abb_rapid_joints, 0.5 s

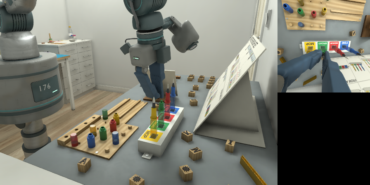R joints 13 57 63 12 60 -3, 735 -118 141, 5 18 -98, 27 94 18, 7. Torso joints 250. Base. Camera 915 -613 336, -40 85 -34, 91 42 -2
MoveAbsJ [13.2,57.3,62.8,12.4,59.8,-3.4], vmax, fine, tool0;
g_MoveTo 7.3;
Set_torso [250.4];
Set_base [0.0,0.0,0.0];

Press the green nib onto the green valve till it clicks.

MoveAbsJ [11.8,59.5,58.9,12.6,61.1,-3.7], vmax, fine, tool0;
g_MoveTo 5.0;
Set_base [0.2,-0.2,0.0];
